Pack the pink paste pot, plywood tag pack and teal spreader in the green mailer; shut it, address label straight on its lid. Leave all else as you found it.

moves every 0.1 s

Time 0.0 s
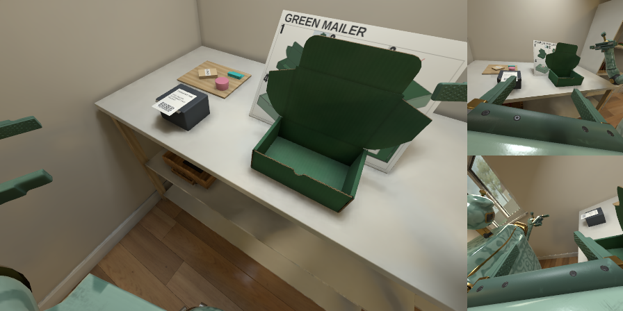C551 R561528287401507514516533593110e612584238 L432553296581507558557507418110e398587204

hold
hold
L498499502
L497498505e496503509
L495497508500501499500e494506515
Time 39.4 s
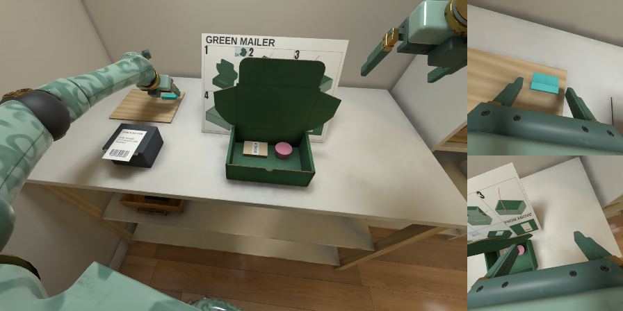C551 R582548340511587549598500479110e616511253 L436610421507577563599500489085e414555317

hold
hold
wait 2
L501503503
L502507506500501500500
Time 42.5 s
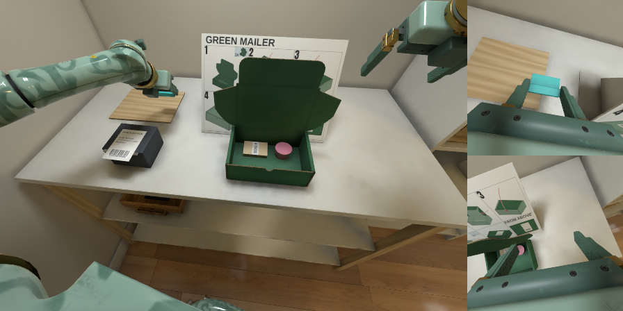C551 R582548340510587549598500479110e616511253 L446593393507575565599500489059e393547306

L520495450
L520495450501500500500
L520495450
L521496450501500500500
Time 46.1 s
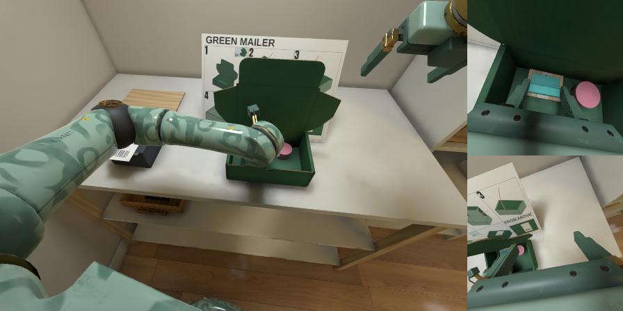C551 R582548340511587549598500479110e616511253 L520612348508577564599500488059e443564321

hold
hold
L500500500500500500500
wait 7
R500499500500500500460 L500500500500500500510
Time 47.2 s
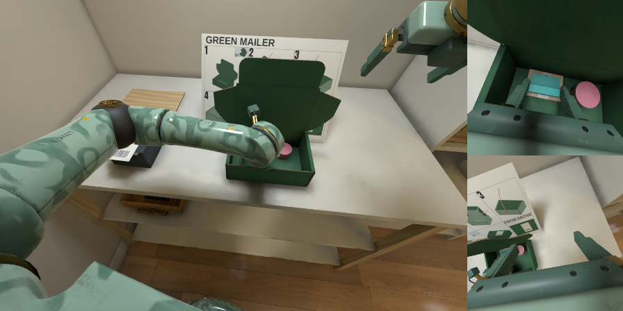C551 R582548340511587549598500479110e616511253 L520612348508577564599500488059e444564321

R500499499500500500460 L500500500500500500509
R500500499500500500460
R500500499500500500468
hold
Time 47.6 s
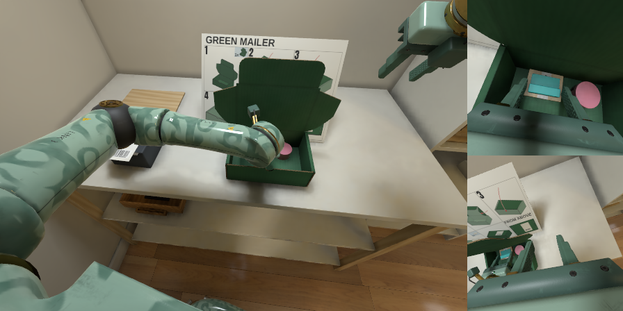C551 R582548340510587549598500479045e616511253 L520613348508577564599500488068e444564321

R499499500
hold
hold
R501501498 L499496498
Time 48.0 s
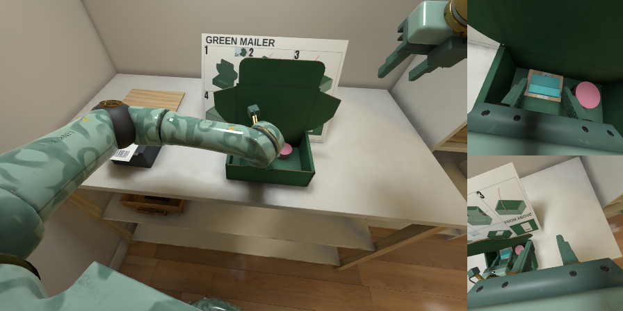C551 R582548340510587549598500479045e616511253 L520612348508577564599500488068e444564321

R505508494500498500500 L499484495499500500500
R509516489500496500500 L499471493
R513521485500494501500 L498460492499501500500
R514522484500494501500 L494454492499501500500
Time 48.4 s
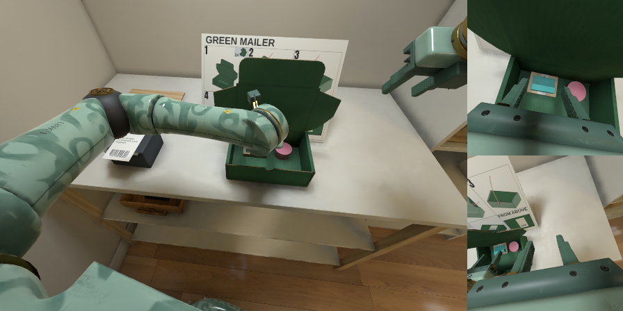C551 R586556335506587549599501486045e621515248 L519599345509578563599499486068e443558322

R511519487500495500500 L488452492497502501500
R507514490500496500500 L482453492495504501500
R503506495 L475455494493505501500
R501501498 L470457497492507502500
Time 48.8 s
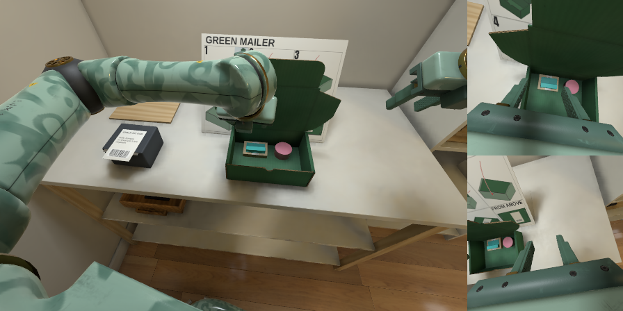C551 R589561332504587550600501491045e625520243 L510579342512582556598499480068e435545324

L466461506492509502500
L466467516493511502500
L467474527496513502500
L469480535498514501500
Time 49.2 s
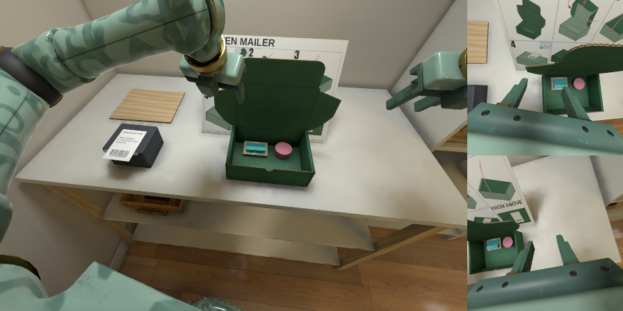C551 R589561332504587550600501491045e625520243 L496566351519587546593500462068e419540321

L471486540499514500500
L474489540500513500500
L480492532500510500500
L486495522501507500500
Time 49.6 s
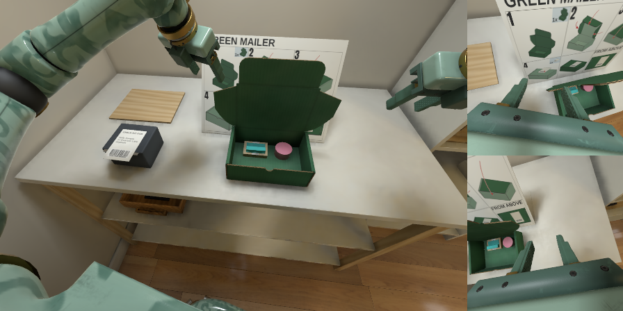C551 R589561332504587550600501491045e626520243 L486562366527587541585499447068e411543318

L493497511501504500500
hold
hold
hold
hold
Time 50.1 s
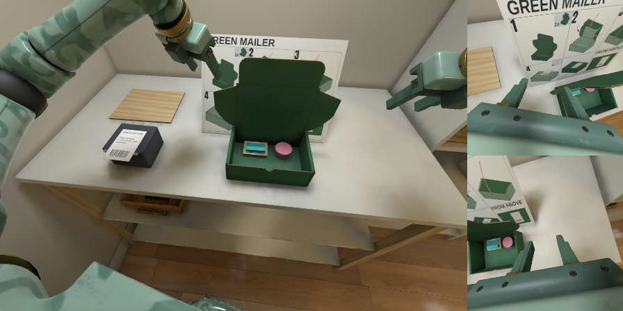C551 R589561332504587550600501490045e625520243 L485561368528587541583499445068e410544317

hold
R499499499
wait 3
B499496506
B496488521
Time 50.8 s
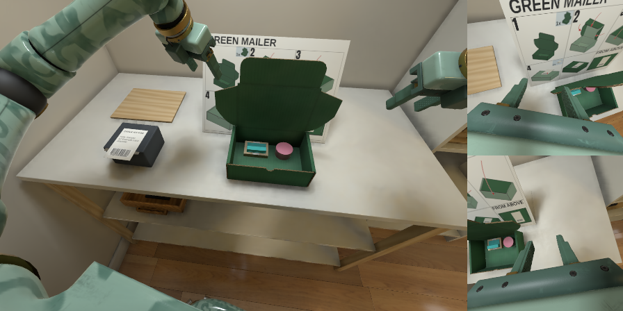C551 R589561331504587550600501491045e625520242 L485562368528587541583499445068e411544318

B493478538
L501498498 B491470550
B491467554
B492471549
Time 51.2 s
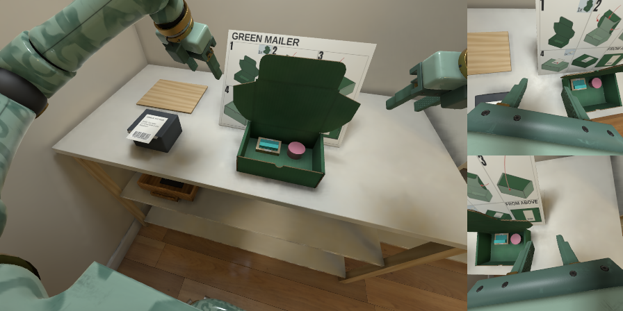C551 R589560332504587550600501490045e625520242 L485561368528587541583499445068e411544320

B493478537
B496489518
hold
hold
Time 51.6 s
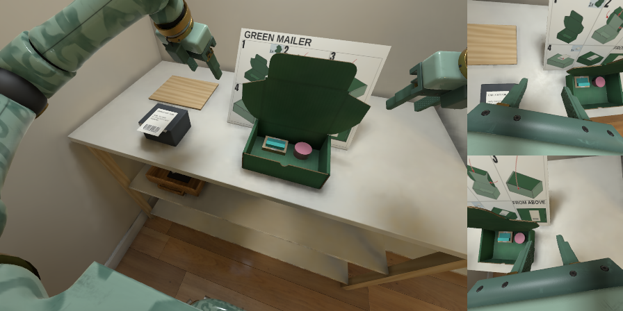C551 R589560331504587550600501490045e625520243 L485561368528587541583499445068e411544317

hold
hold
hold
hold
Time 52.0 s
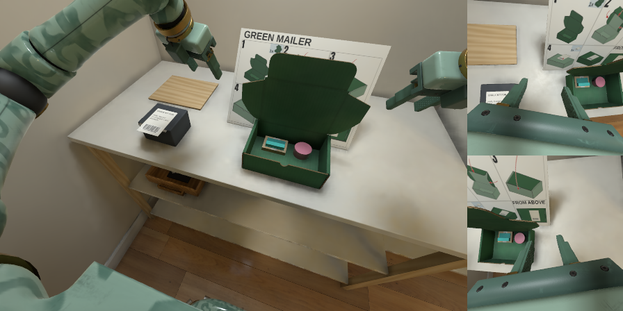C551 R589560331504587550600501491045e625520243 L485561368528587541583499445068e411544317

R497502506499495500500 L510502501500505501477
R494504512499489500500 L520504501499511501500
R492507516498485499500 L528506502498515502500
R491507518497483499500 L532506503499517502500
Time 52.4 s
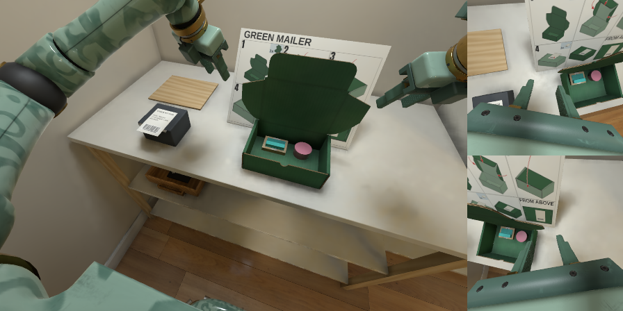C551 R586563337496588547600500508045e624522247 L495563369532588534572500431045e417545320

R490507520498482499500 L534506503499518502500
R490507519498482500500 L534506502498518502500
R490507518498482500500 L533506502499517501500
R491508517498483499500 L530506502499515501500
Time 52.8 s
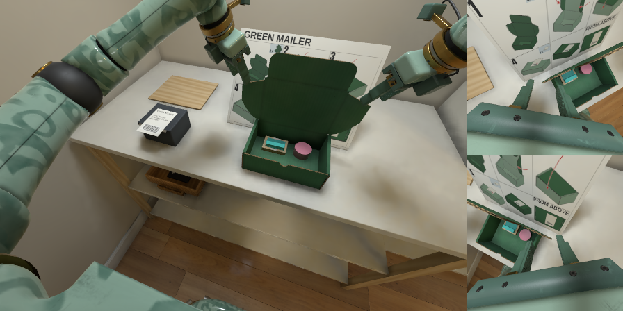C551 R582566346485590541594500535045e618527256 L509567370537590522552500414045e431547323

R490511514499487499500 L524509500499511501500
R489514511500492500500 L519512498500507501500
R489516506500496500500 L514516497
R491516503 L510516497501501500500
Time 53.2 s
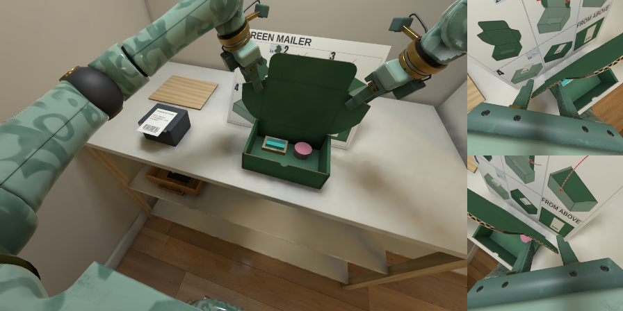C551 R577573350481591537589500545045e614531262 L517573370538591518544500410045e439549324

R494509501 L505510497
R498502500 L501502498500500499500
R500499499
hold
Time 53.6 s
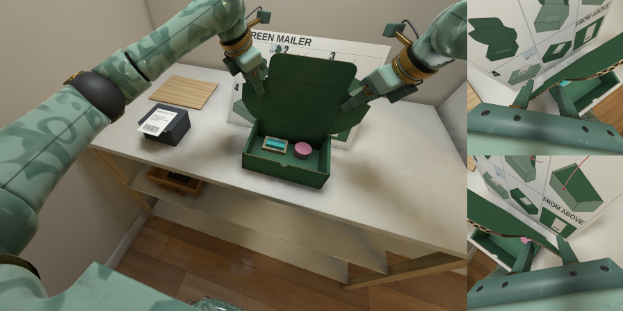C551 R576575350481591538589500545045e613532262 L518574370539590518543500410045e440551324

hold
hold
R499500499500506500500e500494499 L500500499500494500500
R499500499500511500500 L501500499500489500500
R498500498500515500500 L501500498500485500500
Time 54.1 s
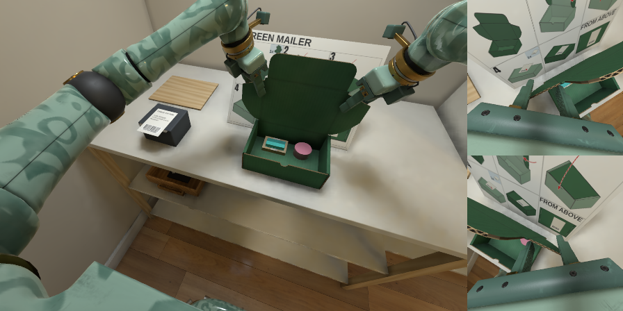C551 R576575350485591539594500535045e613531262 L519575370536591522553500415045e440551324

R498500498500518500500 L501500497500482501500
R498500497500519499500 L500500497500481501500
R498500496500518500500 L499500496500482500500
R497499496500518500500 L499500496501482500500
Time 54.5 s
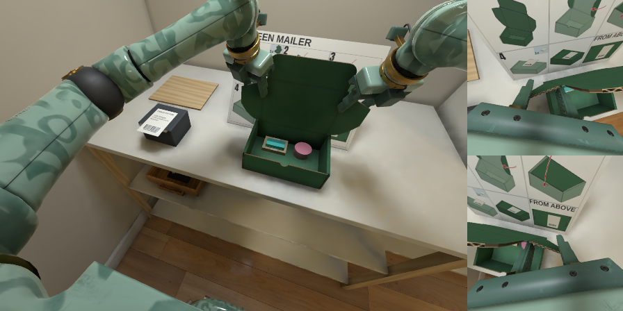C551 R576575349496591542599500511045e613528262 L518575368529591530572500431045e440549324

R497499496500519500500 L499499496501481500500
R497499497500519500500 L500499495500481500500
R497500497500519500500 L500499495500481499500
R497500497500518500500 L501499495500482499500
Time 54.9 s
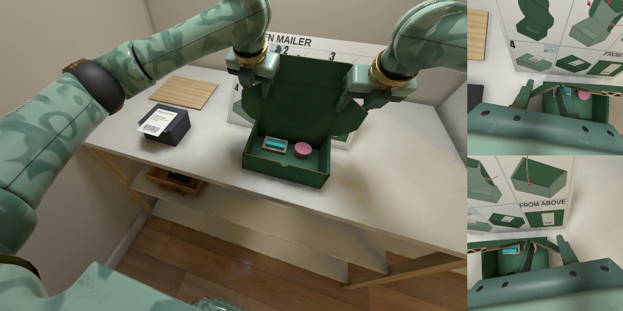C551 R575575348510591541598500478045e610524264 L518575367518590539590500457045e442546325

R495500496500517500500e489486506 L502499495500483500500
R492499495500513500500e490487505 L504499492500487500500
R487499494500509500500 L506500488500491500500
R484499492500505501500 L508499484500495500500
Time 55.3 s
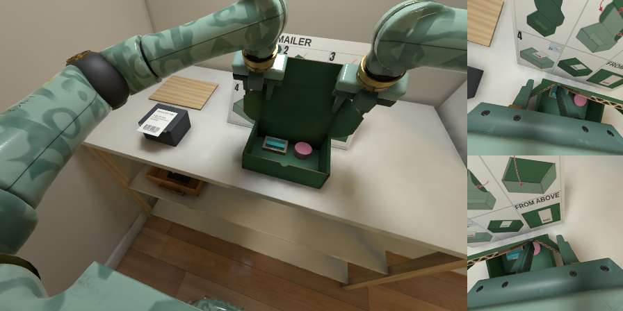C551 R571575346517590539592499461046e606519266 L520575363510590541597501474046e445543325

R483500492500502501500 L508500483499498500500
R489499495500501500500 L506499489
R495499498 L503499495500500500500
L501499498
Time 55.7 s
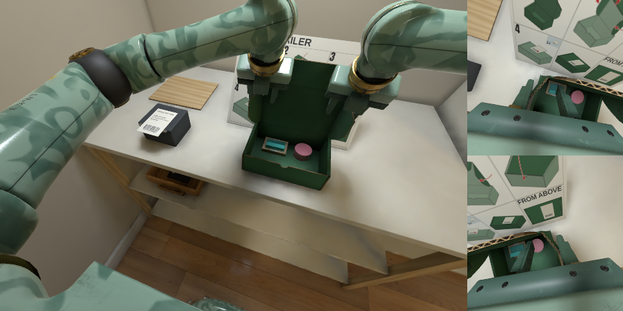C551 R568575344518590539592500460045e604518267 L521575359510590541597501476045e446542325

hold
R499500499499500500460 L500499499500500500460
R499500499500500500460 L500499499500500500460
R499499499500500500460 L501500499499500500469
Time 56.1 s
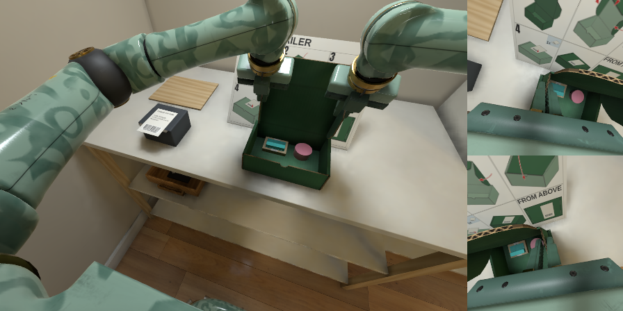C551 R568575344518590539592499460003e604518267 L521575359510590541597501476003e447542325

hold
L501500499500501500500
hold
R498501500501499500500 L501501498501501500500
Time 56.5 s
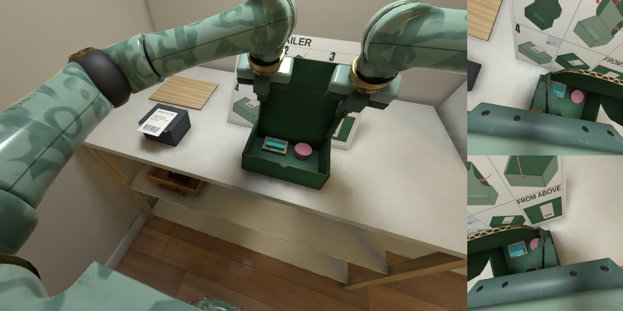C551 R568575344518590539591499459002e604517267 L521575359510591541597500476002e446542325

R497502496505499499500 L500502495505501498500
R496503492509499497500 L498503490509501497500
R495505488512499495500 L497505487513500496500
R494506485515500495500 L496507485515500495500
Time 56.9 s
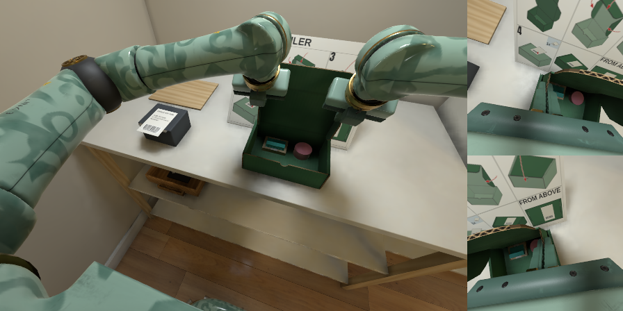C551 R566577340522582553592501460002e608517264 L520577355515582555597498476002e442545325

R494507485516500494500 L496508485517501495500
R495508486516500494500 L496508485517501495500
R495510486516499494500 L496510486517500495500
R495511486516499494500 L496511487517500495500
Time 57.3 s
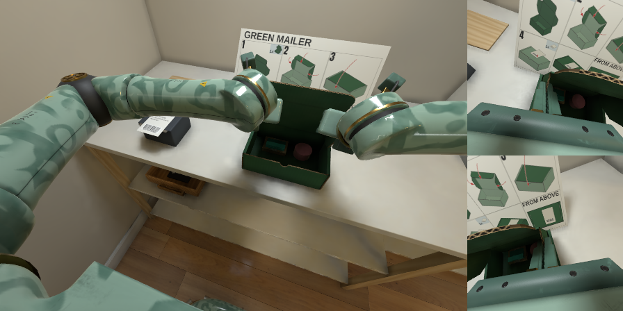C551 R565580335527566570592504461002e610520263 L518580350521566572597496475002e436552323

R495511487517500494500 L496511488518500495500
R495512488517500494500 L496512488518500495500
R496513489517500494500 L496513489518500495500
R497514490517500494500e492527511 L497513490518500495500
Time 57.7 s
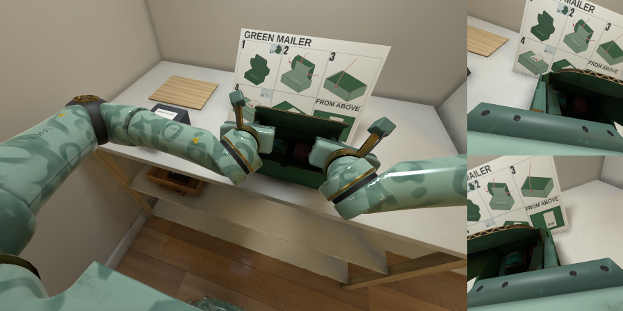C551 R563586329532540586592506462002e608529267 L516586345526541587596494474002e434561321

R497515491517500494500 L497514492518500494500
R497515492517500494500 L497515492518500494500
R497515493516500494500 L498515493517500495500
R498515493515501494500 L499514494516500495500
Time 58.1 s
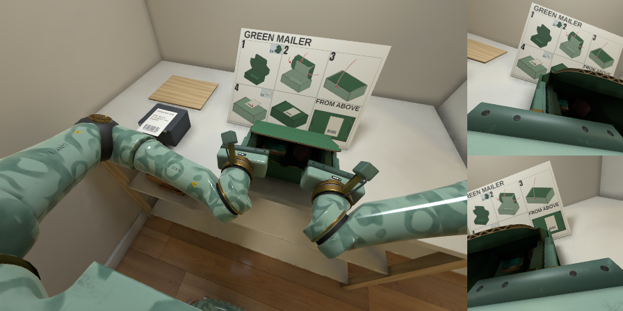C551 R562592326535514593593508464002e605544270 L515592342529515595596492472002e433570317

R498512495513500495500e496539496 L499512495513500496500
R498509496509500497500e498529494 L499508496510499497500
R499505497505500498500e499516496 L500504497505499498500
hold
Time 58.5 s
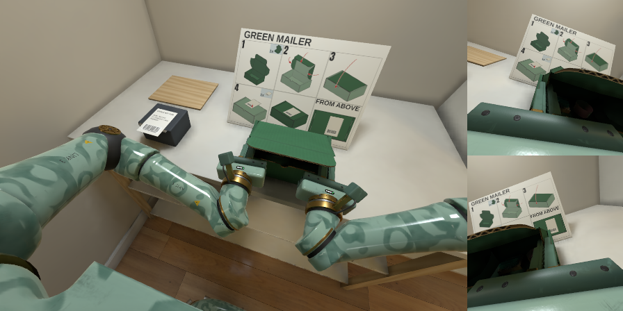C551 R561595325535502594593508465002e604557268 L515596340529502596595491471002e435575315

hold
hold
R499500500500500500528 L500499500501500500528
hold
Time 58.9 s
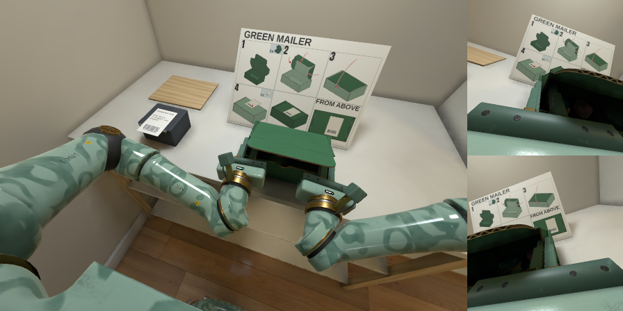C551 R561596325535502594593508465016e604557268 L515596340529502596595491471029e435575315

L500499500500500501500
hold
R498499492498500499500 L497499494499501502500
R493498479494498497500e509510489 L493498482497503506500
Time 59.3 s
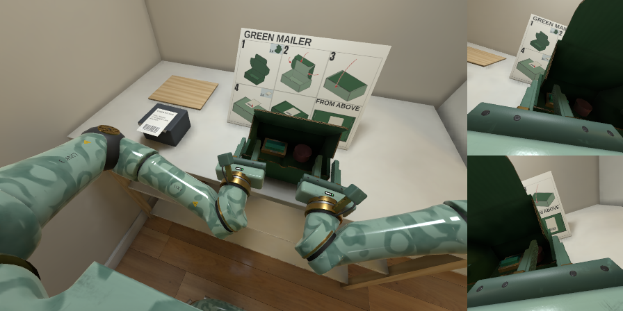C551 R560596322534504594594506465030e604557267 L514595338530504595595494470030e434575315

R485494473489496497500 L489496479494504509500
R477489477486495499500 L487494488490505510500
R471486486484496502500 L487494501487506509500
R469483493483496504500 L487493512486506508500e476459512
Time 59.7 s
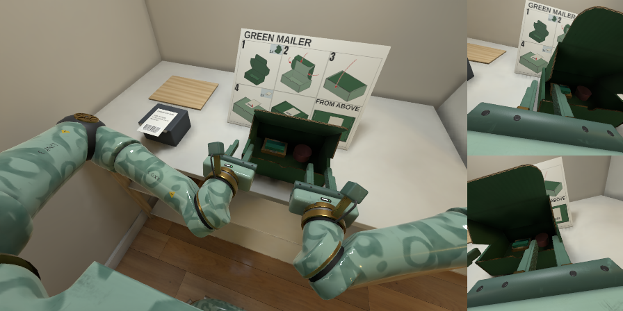C551 R550591314528525593596500471030e605560266 L509594335537523590593502462030e427569317

R470479496482496505500e489485514 L488493517485506508500
R473475498482496505500e488474516 L488493518484506508500
R477471499482496505500 L488493518484505508500
R481468499482497505500 L489493518485505508500
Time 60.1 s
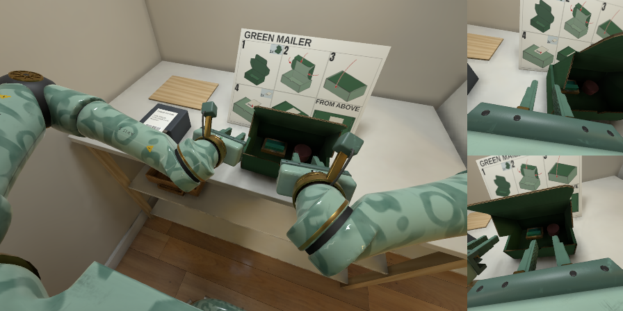C551 R539580313520551584597499477030e601551272 L504591343539548579589503454030e416549319

R484466501482497504500 L492494520485506508500
R485464504482496504500 L495495521484506508500
R488462509483494504500 L499496521484505508500
R494462517484493503500e499485501 L503497523485505508500
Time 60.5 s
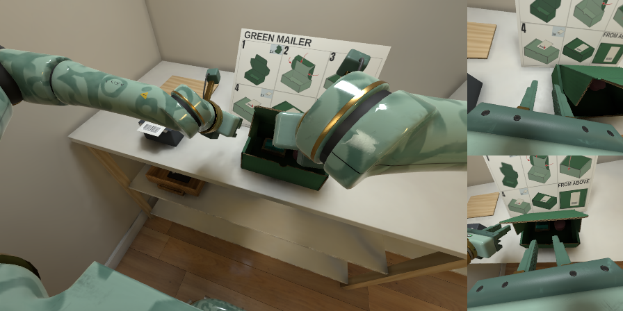C551 R533563316512572568599499484030e599536274 L502589353538569562584502446030e411536318

R499466521487493503500e498493501 L508499526485505509500
R500474520491494502500e497497502 L513501528485504510500
R501483513496495501500 L519502530485504510500
R501493505 L525504530486504510500
